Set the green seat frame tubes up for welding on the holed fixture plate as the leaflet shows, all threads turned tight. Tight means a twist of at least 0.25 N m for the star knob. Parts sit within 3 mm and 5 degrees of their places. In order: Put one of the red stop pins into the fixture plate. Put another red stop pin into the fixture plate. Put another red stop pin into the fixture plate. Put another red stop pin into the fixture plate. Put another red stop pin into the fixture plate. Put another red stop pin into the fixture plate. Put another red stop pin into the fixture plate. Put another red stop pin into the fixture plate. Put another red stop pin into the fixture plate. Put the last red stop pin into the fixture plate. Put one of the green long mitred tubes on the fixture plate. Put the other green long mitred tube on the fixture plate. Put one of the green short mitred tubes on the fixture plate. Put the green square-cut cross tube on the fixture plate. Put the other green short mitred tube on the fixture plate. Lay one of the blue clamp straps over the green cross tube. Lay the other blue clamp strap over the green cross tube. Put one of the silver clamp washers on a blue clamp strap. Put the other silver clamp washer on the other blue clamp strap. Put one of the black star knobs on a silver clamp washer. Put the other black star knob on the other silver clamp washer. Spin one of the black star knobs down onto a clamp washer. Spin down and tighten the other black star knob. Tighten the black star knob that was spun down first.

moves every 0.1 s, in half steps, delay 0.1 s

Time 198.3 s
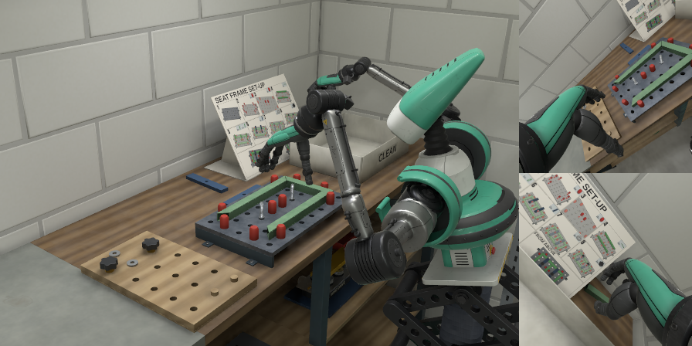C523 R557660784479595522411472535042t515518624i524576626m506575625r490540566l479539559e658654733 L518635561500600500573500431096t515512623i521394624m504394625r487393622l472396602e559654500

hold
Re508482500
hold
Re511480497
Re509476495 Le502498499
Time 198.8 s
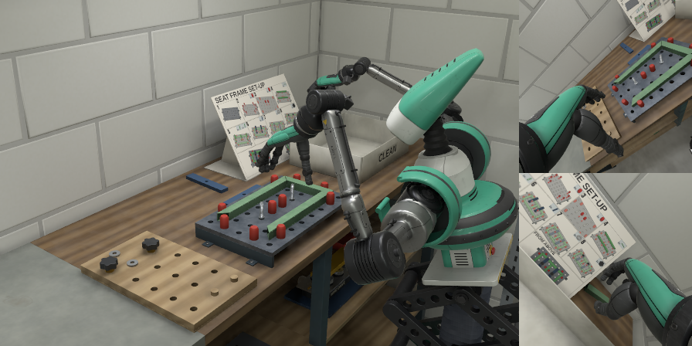C523 R557660784479595523411472535042t515518624i524576626m506575625r490540566l479539559e659652732 L518635561500600500573500432096t515512623i521394624m504394625r487393622l472396602e558654500

Re508478493
Re505484496 Le500504500
Re507478494
R500502500e505478494
Re507478494
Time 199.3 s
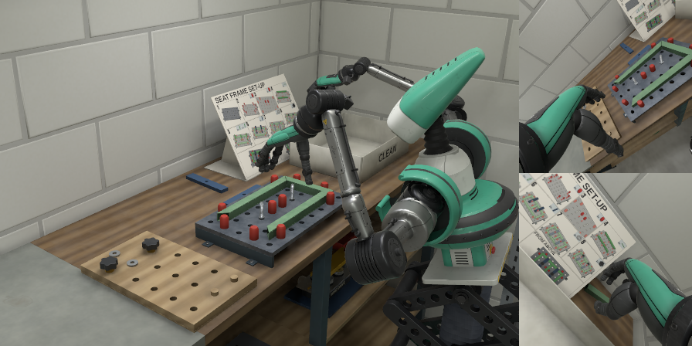C523 R557660784480595523411472535042t515518624i524576626m506575625r490540566l479539559e661646731 L518635561500600500573500431096t515512623i521394624m504394625r487393622l472396602e559654500

Re505478494
Re505478494
Re503480495
hold
hold
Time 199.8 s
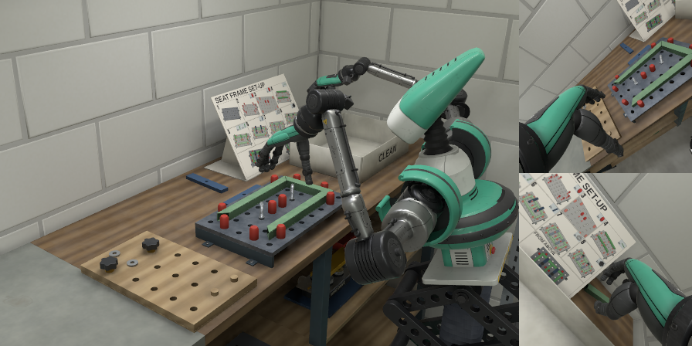C523 R557660785480595523411472535042t515518624i524576626m506575625r490540566l479539559e662640730 L518635561500600500573500431096t515512623i521394624m504394625r487393622l472396602e559654500

hold
R493506512
R487514525
R475524541e462508505
R467532556e445512506
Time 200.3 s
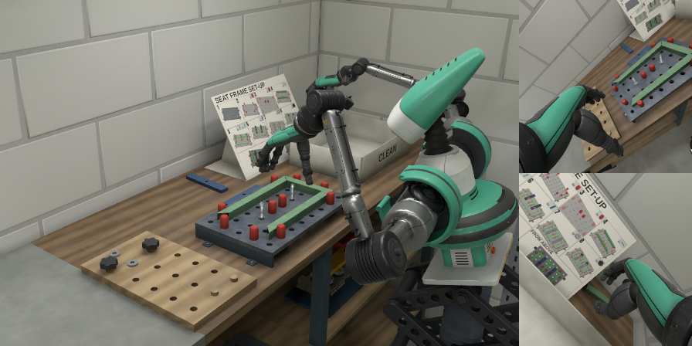C523 R556662787480595523410473535042t515518624i524576626m506575625r490540566l479539559e660640730 L518635561500600500573500432096t515512623i521394624m504394625r487393622l472396602e559654500

R459544566498500501500
R454548568
R453558558
R456564547502500501500
R462562532
